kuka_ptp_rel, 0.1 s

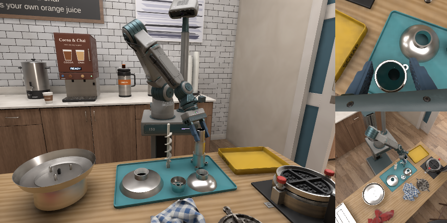R joints 45 36 71 144 63 -23 89, 444 154 951, 44 32 -84, 59 -81 0, 56. Torso joints 544. Camera 1165 -52 1254, -97 7 -25, 7 100 1

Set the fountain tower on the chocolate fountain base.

PTP_REL {A1 -0.02, A2 0.02, A3 0.01, A4 0.02, A5 -0.04, A6 -0.06, A7 0.04}
GRIP(16.4)
